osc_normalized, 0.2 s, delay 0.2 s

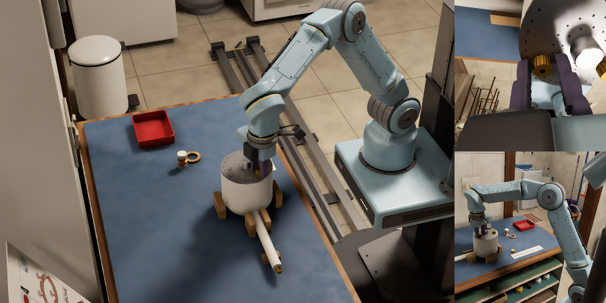R 521 264 1036, 0 0 -100, 34 -94 0, 26. Camera 911 1550 2172, -18 -76 -62, -97 26 -3

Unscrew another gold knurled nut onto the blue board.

[0.024, -0.008, 0.000, 0.001, -0.001, -0.662, 0.29]
